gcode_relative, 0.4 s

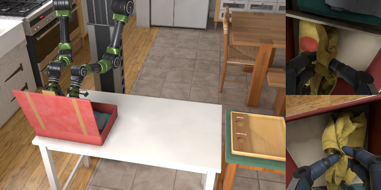R 648 -49 112, 7 15 -99, -99 11 -6, 2, tips 0 2 142, 12 22 144, -12 20 147. L 662 55 113, 7 -18 -98, 99 14 5, 5, tips 0 -2 142, 12 -26 145, -12 -21 146. Base. Camera 2033 859 1232, -80 -21 -56, -24 97 -1

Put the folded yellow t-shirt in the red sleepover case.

T1 G91 G1 X17.0 Y-0.2 Z-16.5 A-0.3 B1.6 C0.1 S0.0
T2 G91 G1 X16.8 Y-0.1 Z-17.2 A0.3 B1.4 C-0.6 S0.0
